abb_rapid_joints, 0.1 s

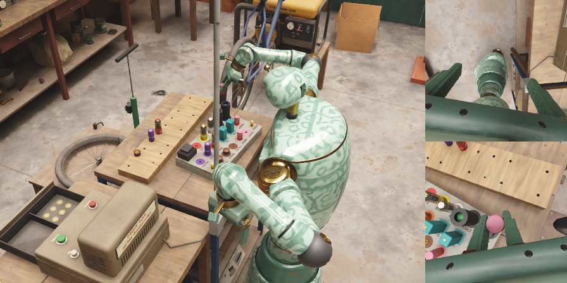R joints 107 94 -96 107 -101 73 -35, 457 -465 198, 50 25 -83, 45 -90 0, 24. L joints 84 125 -38 131 -119 154 -163, 152 452 334, 0 -1 -100, 90 -43 0, 110. Torso joints 348. Base. Camera -83 1302 1390, 24 -73 -64, -95 -31 0
T_ROB_R: MoveAbsJ [107.0,94.0,-95.6,107.4,-101.5,73.1,-35.0], vmax, fine, tool0;
T_ROB_R: g_MoveTo 23.7;
T_ROB_L: MoveAbsJ [84.4,125.3,-37.7,131.3,-118.5,153.5,-162.9], vmax, fine, tool0;
T_ROB_L: g_MoveTo 110.0;
Set_torso [347.9];
Set_base [0.0,0.0,0.0];

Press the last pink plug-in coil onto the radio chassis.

T_ROB_R: MoveAbsJ [114.6,99.5,-101.2,115.6,-99.8,77.9,-43.3], vmax, fine, tool0;
T_ROB_R: g_MoveTo 0.0;
T_ROB_L: MoveAbsJ [84.4,125.3,-37.4,131.1,-118.7,153.9,-163.3], vmax, fine, tool0;
Set_torso [346.7];
Set_base [-0.1,0.0,0.0];
